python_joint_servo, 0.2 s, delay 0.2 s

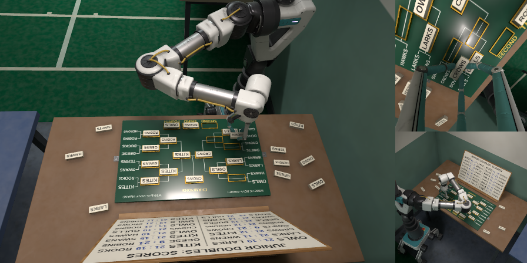R joints 80 68 -74 127 -94 95 68, 388 -240 854, 0 0 -100, -98 18 0, 27, tips 0 -22 200, 17 10 199, -15 10 199. Torso joints 271. Base. Camera 825 -595 1743, -47 18 -87, 24 97 8
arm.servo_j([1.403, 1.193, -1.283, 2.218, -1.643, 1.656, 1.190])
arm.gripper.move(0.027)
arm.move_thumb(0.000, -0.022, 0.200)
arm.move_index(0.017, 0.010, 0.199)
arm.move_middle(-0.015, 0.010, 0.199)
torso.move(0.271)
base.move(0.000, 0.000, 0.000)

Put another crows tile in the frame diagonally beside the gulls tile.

arm.servo_j([1.354, 1.462, -1.254, 2.205, -1.620, 1.583, 0.912])
arm.gripper.move(0.012)
arm.move_thumb(0.000, -0.012, 0.197)
arm.move_index(0.013, 0.002, 0.197)
arm.move_middle(-0.014, 0.003, 0.198)
